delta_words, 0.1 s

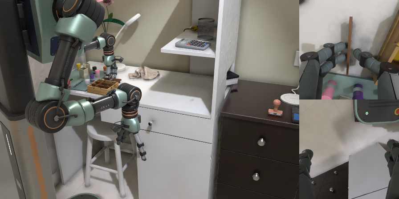R -84 699 1028, 0 100 0, -64 0 77, 126, tips 0 -75 146, 12 74 147, -12 74 147. L -238 676 1744, 3 99 11, -29 12 -95, 13, tips 0 16 145, 12 -15 147, -12 -14 147. Base. Camera 1462, -1 43 90, 100 2 0

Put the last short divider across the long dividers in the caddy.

R right 0 L down 1 away 1 close 2t500498500i500502500m500502500 B500500500
